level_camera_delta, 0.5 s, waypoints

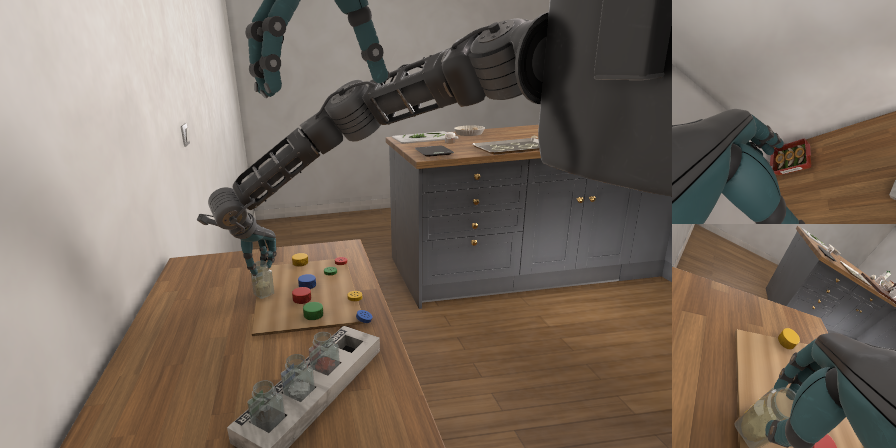R -229 501 1072, 0 100 0, 45 0 89, 32, tips 15 24 124, 24 70 125, 6 71 125, -10 40 61. L -11 17 448, 0 100 0, 90 0 44, 96, tips 15 12 123, 21 -106 124, 4 -106 125, -13 -107 122. Base. Camera 591, -2 35 94, 100 6 0

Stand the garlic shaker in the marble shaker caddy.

R510476488499501499485t501517496i499490498m500491497r500501496 L500500500 B500500500
